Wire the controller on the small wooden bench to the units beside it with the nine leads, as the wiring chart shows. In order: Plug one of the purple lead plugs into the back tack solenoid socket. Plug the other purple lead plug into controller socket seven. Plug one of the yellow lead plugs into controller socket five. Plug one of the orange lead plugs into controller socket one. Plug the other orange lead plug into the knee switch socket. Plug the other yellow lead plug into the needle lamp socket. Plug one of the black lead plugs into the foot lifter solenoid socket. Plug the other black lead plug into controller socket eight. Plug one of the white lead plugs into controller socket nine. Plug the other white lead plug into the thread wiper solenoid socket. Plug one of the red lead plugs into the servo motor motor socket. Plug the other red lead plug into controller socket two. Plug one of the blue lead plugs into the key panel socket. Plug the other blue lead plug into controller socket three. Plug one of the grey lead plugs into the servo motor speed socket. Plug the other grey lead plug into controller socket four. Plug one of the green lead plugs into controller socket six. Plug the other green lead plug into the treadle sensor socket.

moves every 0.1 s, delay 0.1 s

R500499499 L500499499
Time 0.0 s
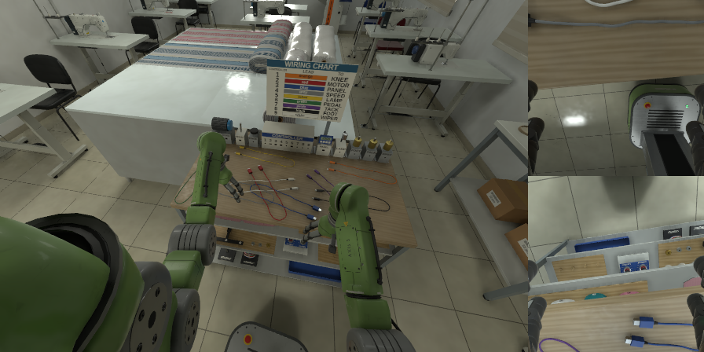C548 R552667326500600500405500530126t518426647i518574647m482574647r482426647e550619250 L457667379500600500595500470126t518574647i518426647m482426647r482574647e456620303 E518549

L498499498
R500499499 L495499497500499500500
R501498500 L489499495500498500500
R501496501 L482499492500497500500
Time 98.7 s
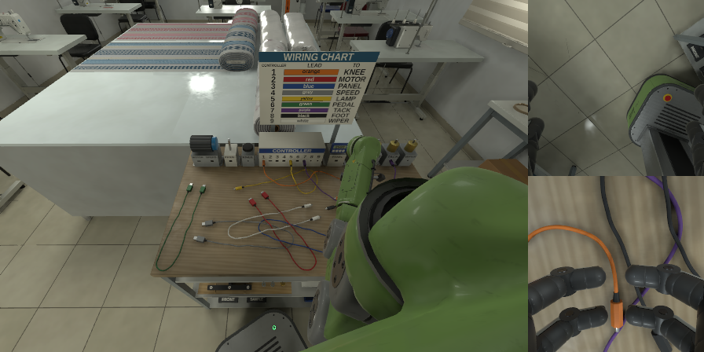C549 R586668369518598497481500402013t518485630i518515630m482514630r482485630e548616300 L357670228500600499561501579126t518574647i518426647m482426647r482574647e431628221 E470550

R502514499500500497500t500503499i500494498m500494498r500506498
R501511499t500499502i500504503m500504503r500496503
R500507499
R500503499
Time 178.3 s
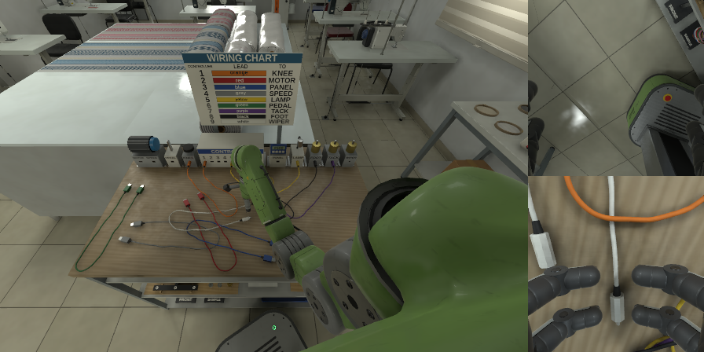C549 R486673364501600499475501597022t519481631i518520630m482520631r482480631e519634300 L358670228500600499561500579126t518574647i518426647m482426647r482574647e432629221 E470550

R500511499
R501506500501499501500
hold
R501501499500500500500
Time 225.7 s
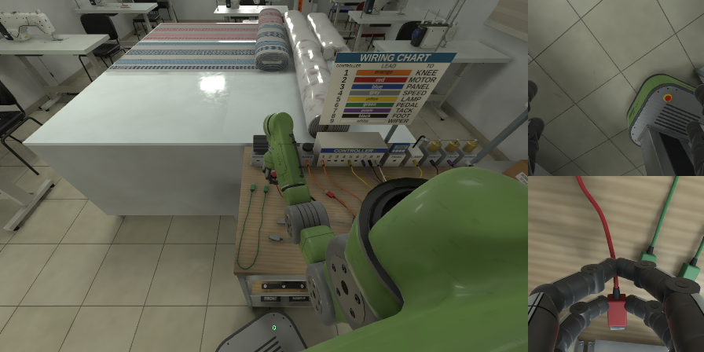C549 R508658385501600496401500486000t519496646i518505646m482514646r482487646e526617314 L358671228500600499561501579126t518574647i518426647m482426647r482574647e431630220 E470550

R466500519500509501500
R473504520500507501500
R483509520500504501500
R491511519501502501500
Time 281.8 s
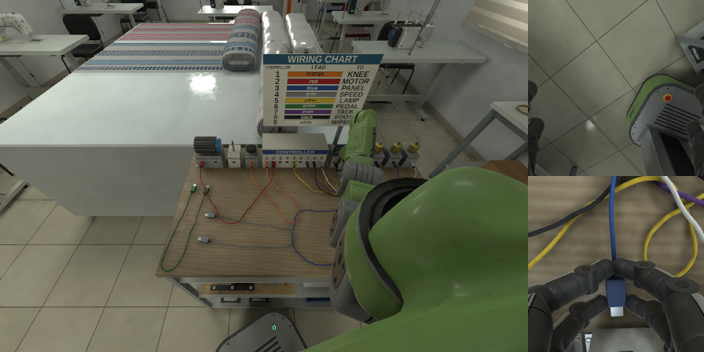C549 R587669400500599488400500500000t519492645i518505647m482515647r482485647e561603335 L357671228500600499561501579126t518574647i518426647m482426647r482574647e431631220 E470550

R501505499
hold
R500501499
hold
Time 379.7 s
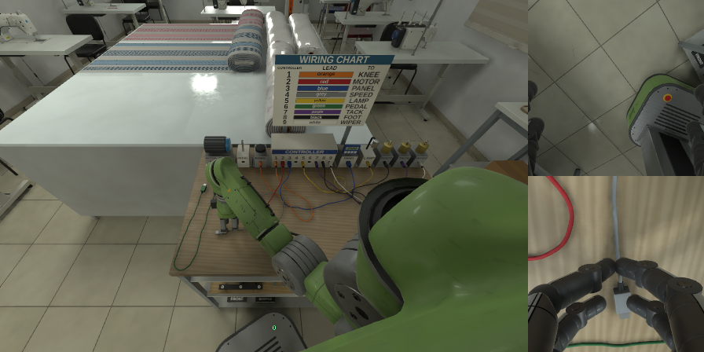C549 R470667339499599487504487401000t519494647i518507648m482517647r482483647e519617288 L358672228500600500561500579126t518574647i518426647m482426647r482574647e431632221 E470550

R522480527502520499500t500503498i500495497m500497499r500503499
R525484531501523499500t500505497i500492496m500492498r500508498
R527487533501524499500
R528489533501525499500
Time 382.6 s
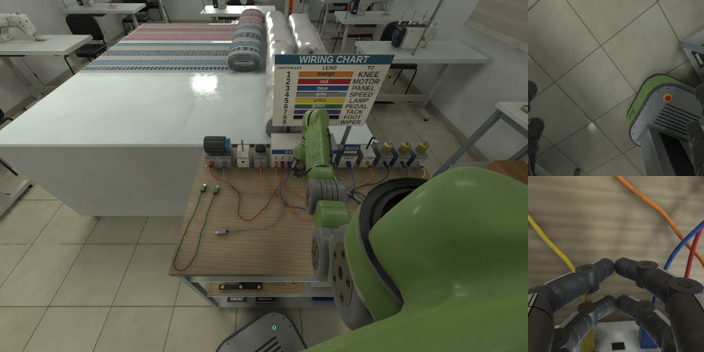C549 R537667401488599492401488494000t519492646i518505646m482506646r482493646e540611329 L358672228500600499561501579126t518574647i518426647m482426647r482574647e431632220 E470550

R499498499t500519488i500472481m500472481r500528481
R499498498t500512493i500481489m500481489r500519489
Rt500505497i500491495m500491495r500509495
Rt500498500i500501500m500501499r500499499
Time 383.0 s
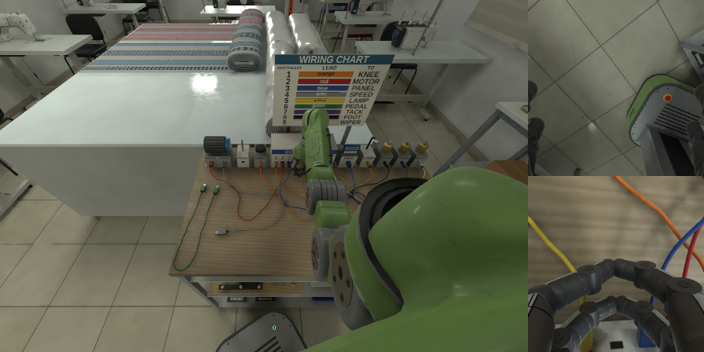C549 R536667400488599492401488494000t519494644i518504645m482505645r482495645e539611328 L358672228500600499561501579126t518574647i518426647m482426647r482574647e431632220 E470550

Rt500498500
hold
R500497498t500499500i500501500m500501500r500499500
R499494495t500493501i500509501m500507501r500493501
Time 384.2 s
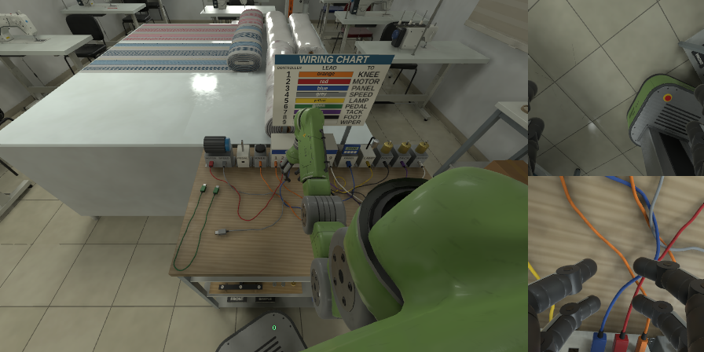C549 R526657385490599492404488474029t519477646i518522647m482522646r482478646e535612315 L358672228500600499561501579126t518574647i518426647m482426647r482574647e431632221 E470550

R461502465500472501500t500501500
R460502465500471502500i500499500m500499500
R460503466500471502500
R461503466500471502500
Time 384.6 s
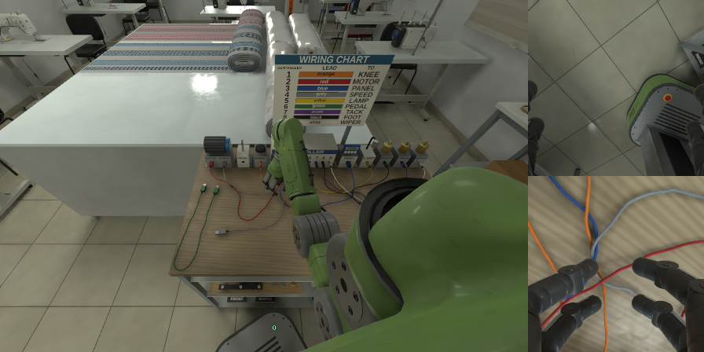C549 R510658370492599490423488437027t519478646i518522647m482522646r482479647e529613303 L358672228500600499561501579126t518574647i518426647m482426647r482574647e431632221 E470550

R460503466500472502500
R460503467500472502500
R460502468500472503500
R460502468499472503500
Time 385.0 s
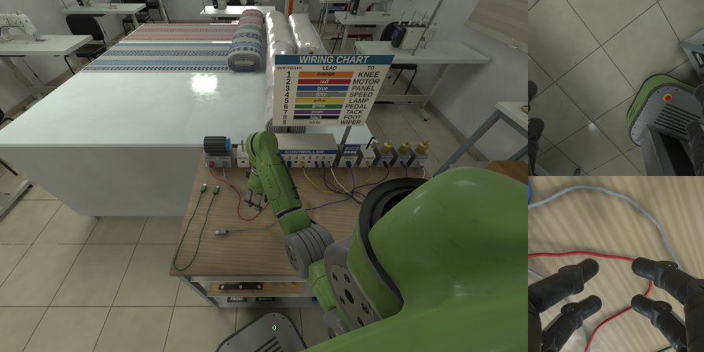C549 R492659356495599488457487411027t519478646i518521647m482521646r482479647e525614294 L358672228500600499561501579126t518574647i518426647m482426647r482574647e431632221 E470550

R461503469499473502500
R463505470500475502500
R469507475500479502500
R477510481499484502500
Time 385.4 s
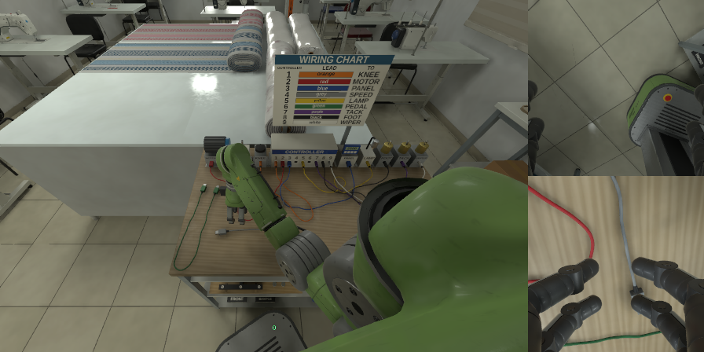C549 R475661342498599487496487401027t519478646i518521647m482521646r482479647e521614290 L358672228500600499561500579126t518574647i518426647m482426647r482574647e431632221 E470550

R486510489499490502500
R494509495500495501500
R499506498500498501500
hold
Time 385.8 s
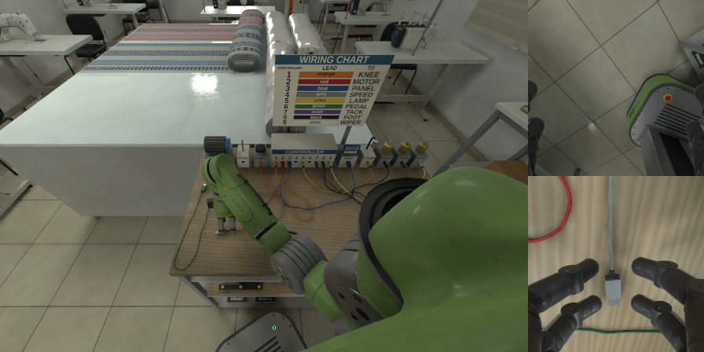C549 R467665337499599486514486402027t519478646i518521647m482521646r482479647e518616289 L358672228500600499561500579126t518574647i518426647m482426647r482574647e431632221 E470550

hold
hold
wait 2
R502500500
hold
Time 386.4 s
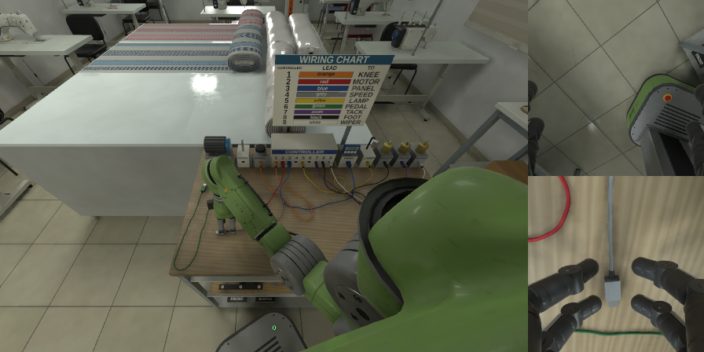C549 R467666336499599486514486402027t519478646i518521647m482521646r482479647e518617288 L358672228500600500561500579126t518574647i518426647m482426647r482574647e431632221 E470550

hold
hold
R501503500
R501507500
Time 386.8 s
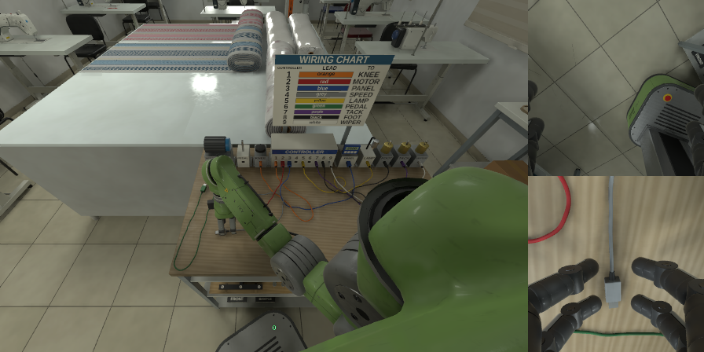C549 R467666337499599486514486402027t519478646i518521647m482521646r482479647e519617288 L358672228500600500561500579126t518574647i518426647m482426647r482574647e431632221 E470550

R501512499
R502514499500501501500
R502514499
R502511499
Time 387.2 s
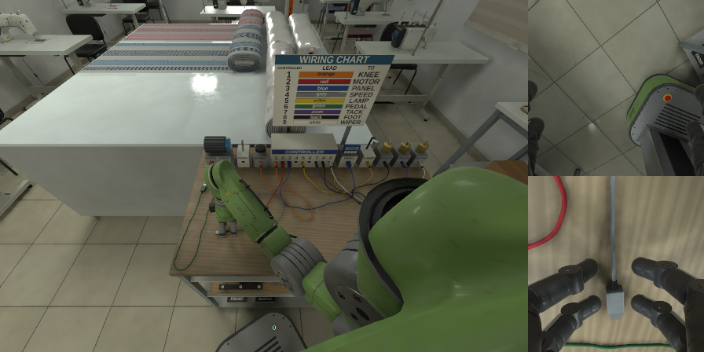C549 R468672336498599485513486402027t519478646i518521647m482521646r482479647e519620288 L358672228500600499561500579126t518574647i518426647m482426647r482574647e431632221 E470550

R501507499
R501504500
hold
hold
R501501499501500499500t500499501
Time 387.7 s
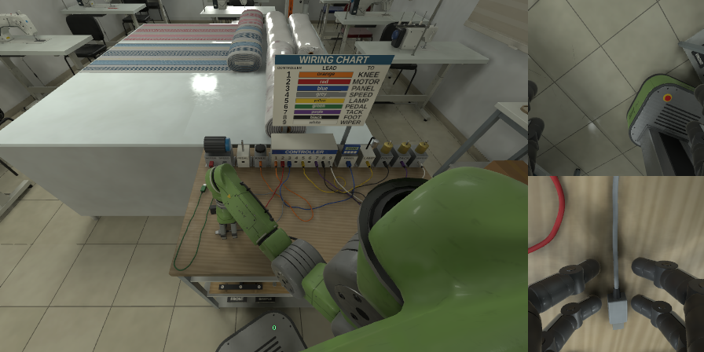C549 R468674337498599486513486402025t519480646i518521647m482521646r482479647e519621288 L358672228500600500561500579126t518574647i518426647m482426647r482574647e431632221 E470550

R501501499503499498500
R501500499503499497500
R501500499503499497500
R501500499
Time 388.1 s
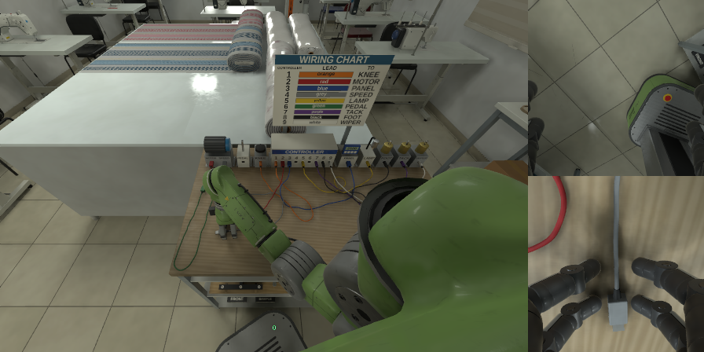C549 R468674337501599489514489402025t519480646i518521647m482521646r482479647e519621287 L358672228500600499561500579126t518574647i518426647m482426647r482574647e431632221 E470550

hold
hold
Rt500503500i500497500m500498500r500503500
Rt500505500i500495500m500496500r500505500
Rt500505500i500495500m500496500
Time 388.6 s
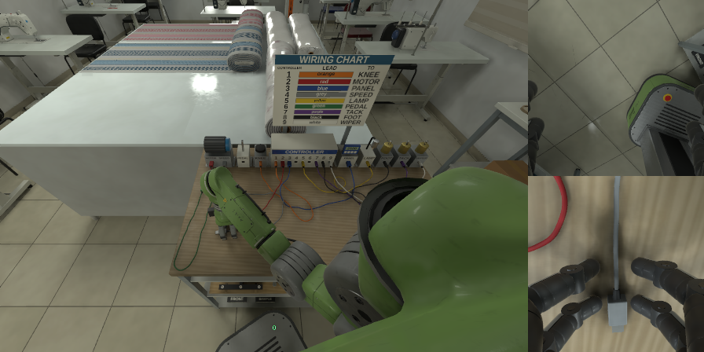C549 R468674337503600491514490401024t519480647i518520647m482520646r482480646e519621287 L358672228500600499561500579126t518574647i518426647m482426647r482574647e431632221 E470550

Rt500505500i500495500m500495500r500505500
Rt500505500i500495500m500495500r500505500
Rt500505500i500495500
Rt500505500i500495500m500501500r500499500
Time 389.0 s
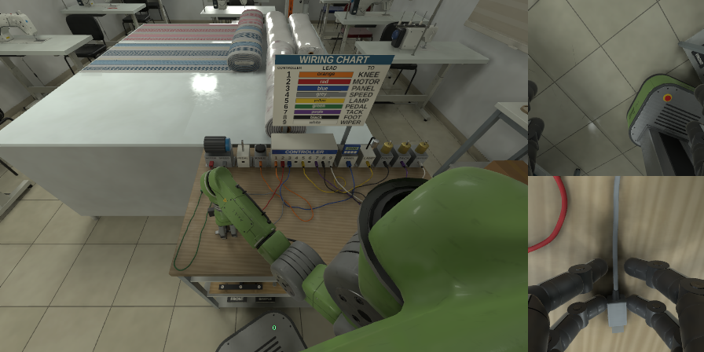C549 R468674337503600491514490401011t519487647i518514647m482516647r482484647e519621287 L358672228500600500561500579126t518574647i518426647m482426647r482574647e431632221 E470550

Rt500505500i500495500m500501500r500499500
Rt500505500i500495500
Rt500505500i500495500
Rt500505500i500494500
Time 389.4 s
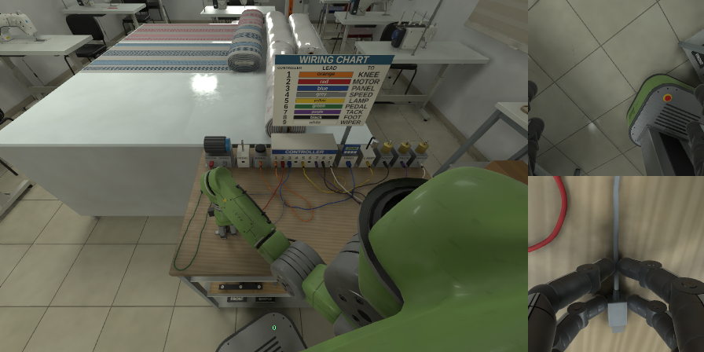C549 R468674337503600491514490401001t519492647i518509647m482517647r482484647e519621287 L358672228500600500561500579126t518574647i518426647m482426647r482574647e431632221 E470550

Rt500506500i500493500
Rt500507499i500492499
Rt500508496i500489495m500491497r500508497
Rt500520489i500472484m500475489r500525489
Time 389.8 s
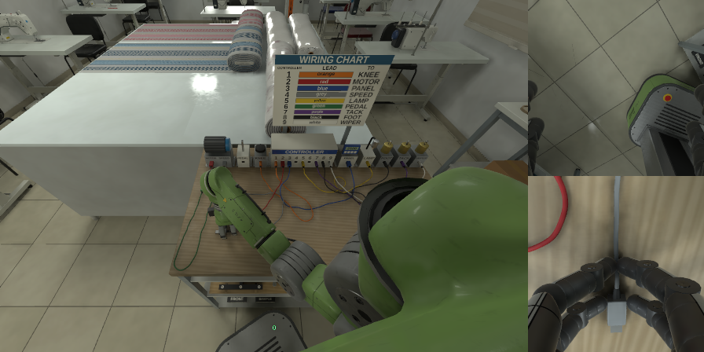C549 R468674337503600491514490401000t519494649i518508649m482517647r482484647e519621287 L358672228500600500561500579126t518574647i518426647m482426647r482574647e431632221 E470550

Rt500530480i500460471m500462478r500537478
Rt500532479i500457468m500460475r500540475
R501498500
R501496499t499528481
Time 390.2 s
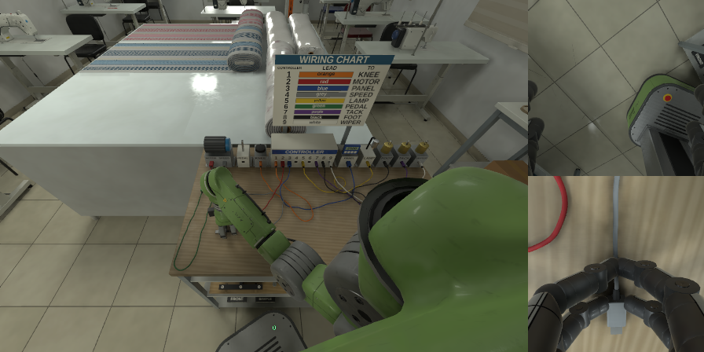C549 R468674336503600491514490401000t519498646i518506647m482514646r482486646e519621287 L358672228500600499561500579126t518574647i518426647m482426647r482574647e431632221 E470550

R501494499
R501491500
R501487500t500528481
R501484500
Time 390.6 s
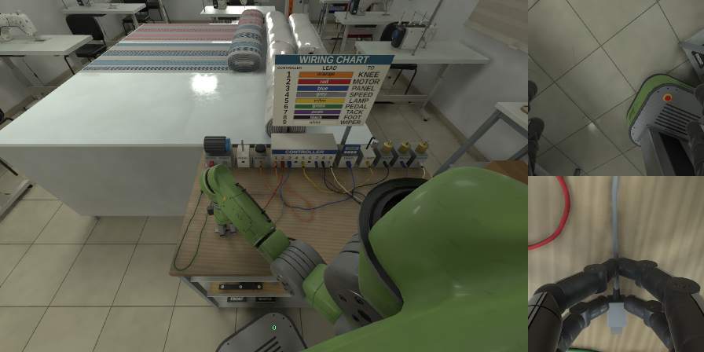C549 R468671337503600491514490401000t518498646i518506648m482514646r482487646e519620287 L358672228500600499561500579126t518574647i518426647m482426647r482574647e431632221 E470550

R502483500
R502484499
R501488499
R500493500
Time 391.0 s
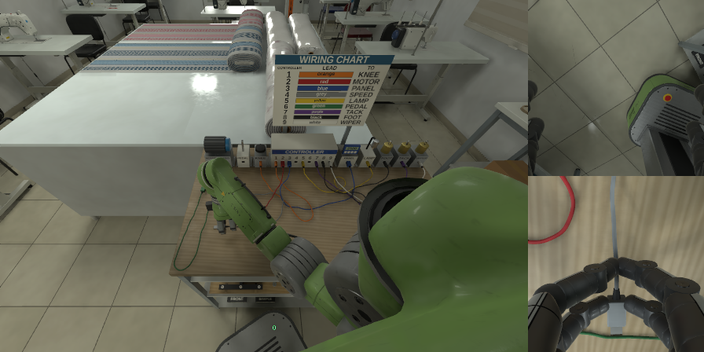C549 R468664336502600491514491401000t519498646i518506648m482514646r482487646e519617287 L358672228500600499561500579126t518574647i518426647m482426647r482574647e431632221 E470550

R501496500
R501498500
hold
hold
hold
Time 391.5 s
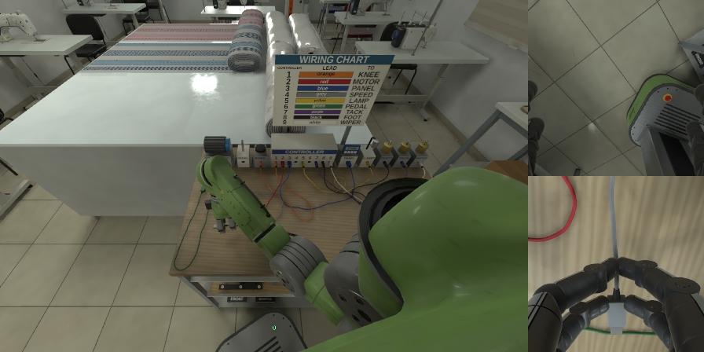C549 R468663337503600491514490401000t519498646i518506648m482514646r482487646e518616287 L358672228500600500561500579126t518574647i518426647m482426647r482574647e431632221 E470550

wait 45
R504498503500503500500
R507496507500507501500
R512493514500512501500
R517490521499517501500
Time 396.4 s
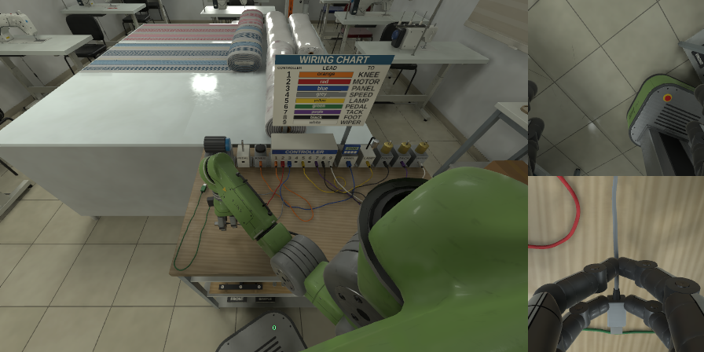C549 R469662339501600490507490401000t519498646i518506648m482514646r482487646e519615288 L358672228500600500561500579126t518574647i518426647m482426647r482574647e431632221 E470550

R521489527499522501500
R525490530500524500500
R528491532501525500500
R529492533501525500500
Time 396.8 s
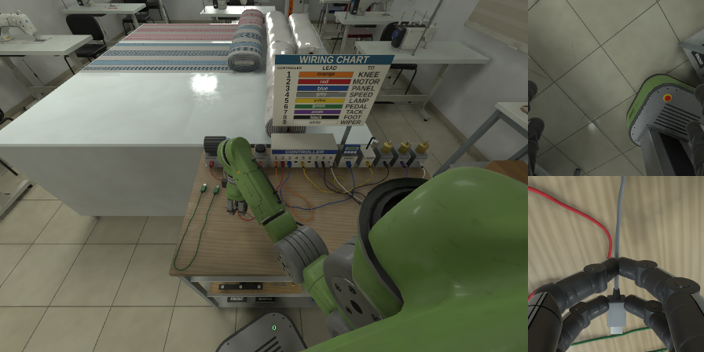C549 R479658351497599490474490404000t519498646i518506648m482514646r482487646e520614293 L358672228500600500561500579126t518574647i518426647m482426647r482574647e431632221 E470550

R530494533501525499500
R531494531501525499500
R533495529501525500500
R535497527500525500500
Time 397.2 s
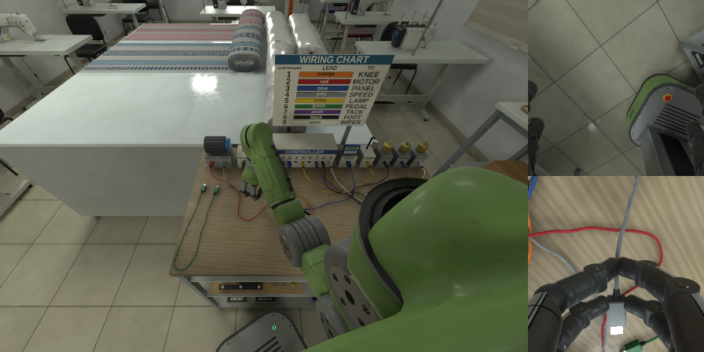C549 R492655366494600492439490421000t519498646i518506648m482514646r482487646e522614301 L358672228500600500561500579126t518574647i518426647m482426647r482574647e431632221 E470550

R537498525500525500500
R538499524500525500500
R538500523500523500500
R538501522500522500500
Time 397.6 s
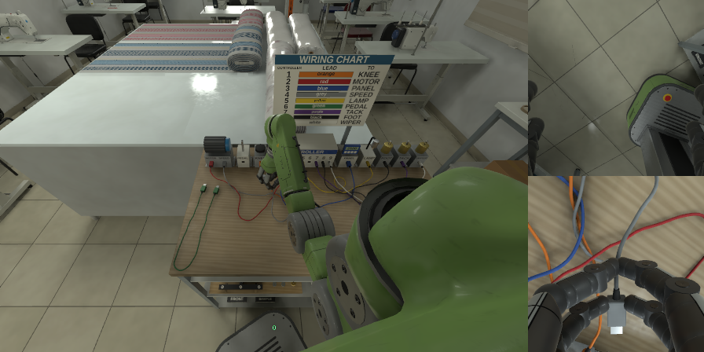C549 R507655377491599494414489450000t519498646i518506648m482514646r482487646e527615307 L358672228500600500561500579126t518574647i518426647m482426647r482574647e431632221 E470550

R538503520500520500500
R537505518499517499500
R536506516499515499500
R535508515499513499500
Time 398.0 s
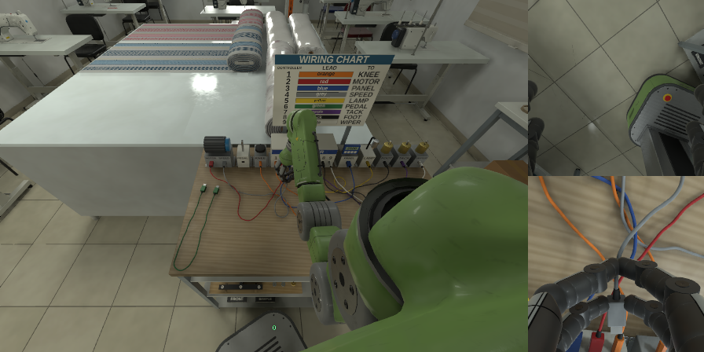C549 R524657386489599495404489476000t519498646i518506648m482514646r482487646e533615314 L358672228500600500561500579126t518574647i518426647m482426647r482574647e431632221 E470550

R530511516499510500500
R523513517499508500500
R515513518500505500500
R509513518
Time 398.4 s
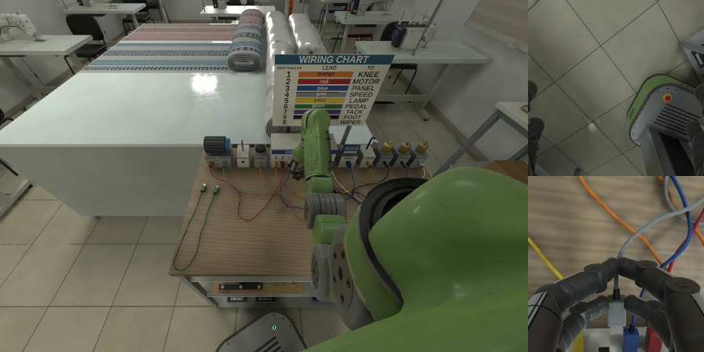C549 R535662394489599494401488491000t519498646i518506648m482514646r482487646e538616321 L358672228500600500561500579126t518574647i518426647m482426647r482574647e431632220 E470550

R504510515
R501507512501500499500
R500503508
R500501503
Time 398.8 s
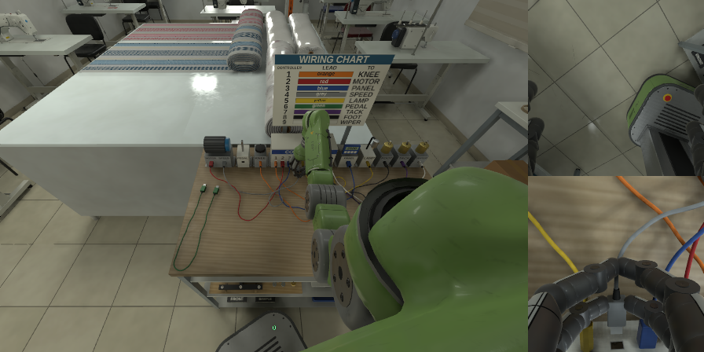C549 R537667400489599494401489492000t519498646i518506648m482514646r482487646e539614327 L358672228500600499561500579126t518574647i518426647m482426647r482574647e431632220 E470550

hold
hold
hold
R500499500
hold
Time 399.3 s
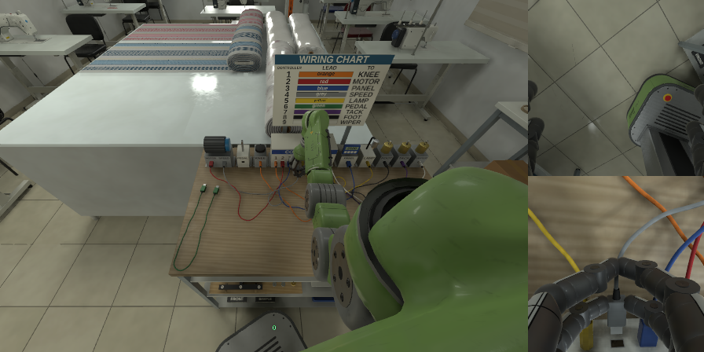C549 R537667401489599495401489492000t519498646i518506648m482514646r482487646e539614328 L358672228500600499561500579126t518574647i518426647m482426647r482574647e431632220 E470550

hold
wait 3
R500499500
R500498501
R500498502
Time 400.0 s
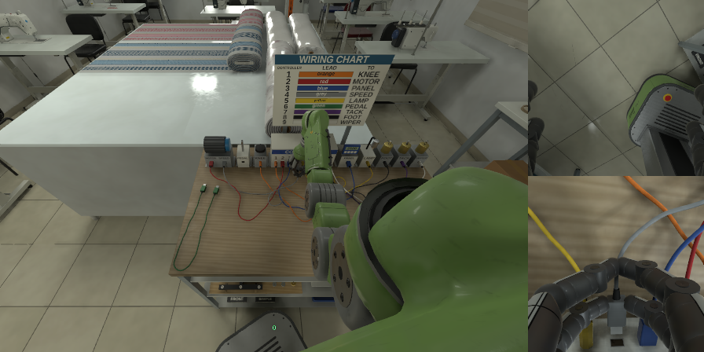C549 R537667401489599495401489492000t519498646i518506648m482514646r482487646e539614328 L358672228500600499561500579126t518574647i518426647m482426647r482574647e431632220 E470550

R500498502500500501500
hold
hold
hold
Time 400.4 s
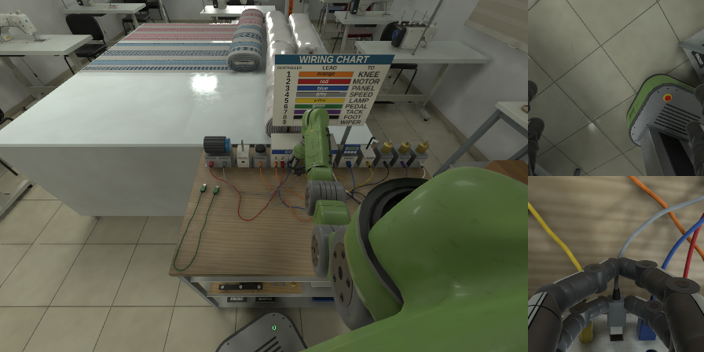C549 R537666402488599495401488492000t519498646i518506648m482514646r482487646e540613329 L358672228500600499561501579126t518574647i518426647m482426647r482574647e431632220 E470550

R500499499
hold
R499499499
R499499498
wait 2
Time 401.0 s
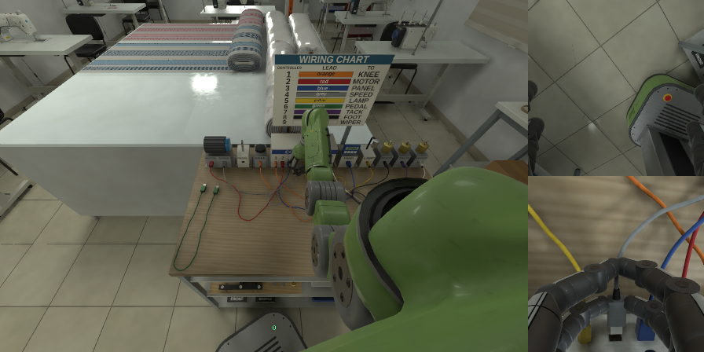C549 R536666402488599495401488492000t519498646i518506648m482514646r482487646e539613329 L358672228500600499561501579126t518574647i518426647m482426647r482574647e431632220 E470550

hold
R501499501
R501499502
R501499504
R501499506
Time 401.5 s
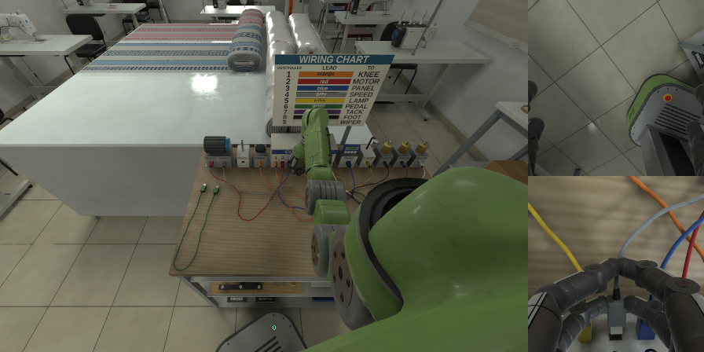C549 R537666403488599494401488492000t519498646i518506648m482514646r482487646e539613330 L358672228500600499561500579126t518574647i518426647m482426647r482574647e431632220 E470550

R500499505
R500499505
R500501506500501500500
R500500508500502500500
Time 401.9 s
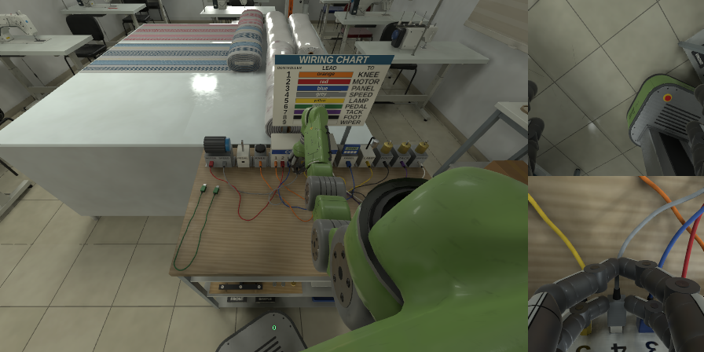C549 R537666405488599494401488492000t519498646i518506648m482514646r482487646e540611332 L358672228500600500561500579126t518574647i518426647m482426647r482574647e431632221 E470550

R500500510
R500500511
R500501511501500500500
R500501512
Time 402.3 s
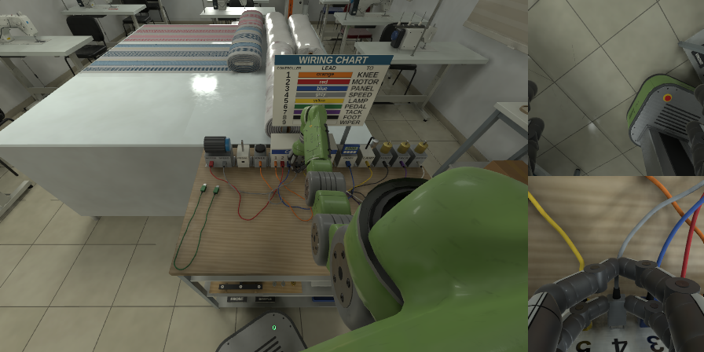C549 R536666408489599494401488494000t519498646i518506648m482514646r482487646e539609336 L357672229500600500561500579126t518574647i518426647m482426647r482574647e431632222 E470550

R501501512
R501501511
R501501510
R501501509
